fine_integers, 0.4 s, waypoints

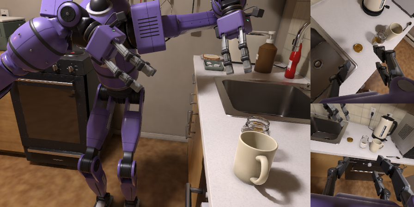R 437 238 180, 13 84 -53, 99 -12 5, 79. L 298 527 186, 41 27 -87, 81 -54 22, 77. Camera 1029 332 366, -90 -10 -42, -13 99 5
43713,23817,18046,-17168,-15554,-9943,7917,29807,52675,18581,-26122,-14819,-7972,7671

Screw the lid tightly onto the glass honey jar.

44088,34223,14174,-17988,-15067,-10431,7916,32338,55929,14440,-20425,-20823,-7748,7670
